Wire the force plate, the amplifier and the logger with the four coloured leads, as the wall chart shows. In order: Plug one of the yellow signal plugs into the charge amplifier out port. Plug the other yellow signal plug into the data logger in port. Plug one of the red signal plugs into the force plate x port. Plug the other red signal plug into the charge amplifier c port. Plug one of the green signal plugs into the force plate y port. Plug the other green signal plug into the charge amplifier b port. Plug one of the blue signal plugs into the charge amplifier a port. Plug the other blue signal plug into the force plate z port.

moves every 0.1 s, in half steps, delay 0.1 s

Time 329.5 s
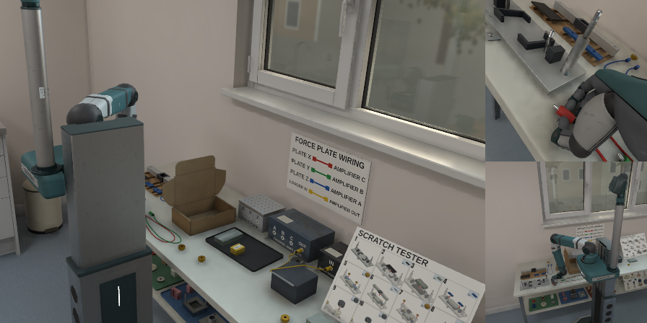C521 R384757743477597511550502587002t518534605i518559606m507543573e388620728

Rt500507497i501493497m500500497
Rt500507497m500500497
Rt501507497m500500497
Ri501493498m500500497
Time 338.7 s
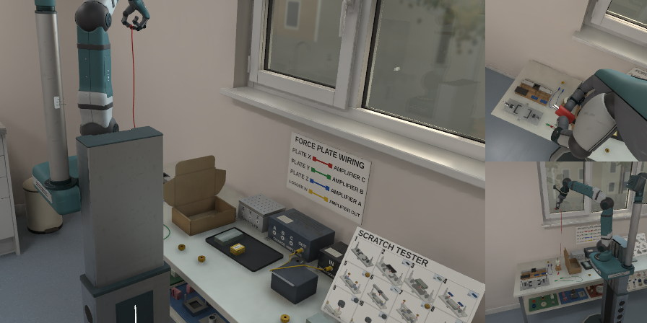C521 R400554719449585513576538553003t518534606i519558607m507545563e396537614

B443500502
B450500501
B458500501
B469500501
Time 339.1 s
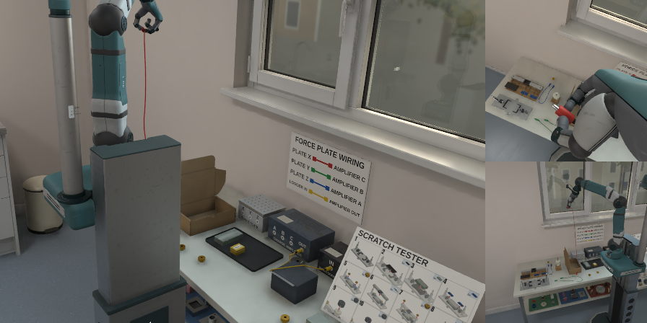C521 R413554701449585513576538553003t518534606i519558607m507545563e410537596

B481500501
B493500499
B500500492
B501500482
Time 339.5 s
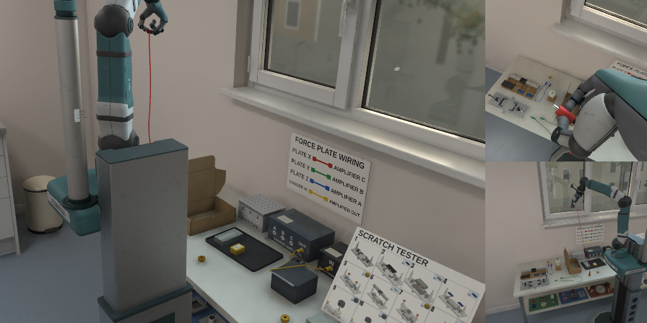C521 R417554698449585513576538553003t518534606i519558607m507545563e413537592

B500500470
R505498497 B500500460
B500500450
B500500442
